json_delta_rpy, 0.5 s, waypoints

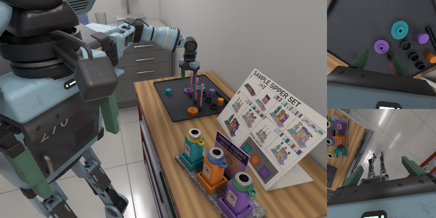R 395 -174 458, 0 0 -100, 0 -100 0, 110. L 179 745 94, 1 0 -100, 98 -19 1, 69. Base. Camera 587 -290 658, -40 71 -57, 88 48 -2

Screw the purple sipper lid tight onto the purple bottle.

{"right": {"position": {"x": 0.0, "y": 0.0, "z": -0.2}}, "left": {"position": {"x": 0.3, "y": 1.7, "z": -74.2}, "rotation": {"roll": 0.2, "pitch": -0.1, "yaw": 0.0}}, "base": {"forward": -0.1, "left": 0.1, "turn_left": 0.0}}
